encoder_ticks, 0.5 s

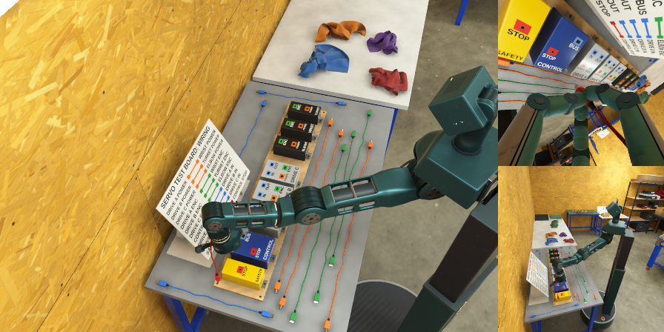R joints -57 74 26 6 -106 114, 433 418 250, 26 -56 -79, 52 -61 60, 2, tips 0 -1 146, 12 7 152, -12 7 152. Torso joints 706. Base. Camera -207 841 1556, 49 -38 -78, -66 -75 -5
1402,2894,2346,2112,838,3343,2,0,-1,146,12,7,152,-12,7,152,706,0,0,2048

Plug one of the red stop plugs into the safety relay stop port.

1341,2839,2443,1971,819,3195,5,0,4,143,-12,-7,136,12,-7,136,706,0,0,2048
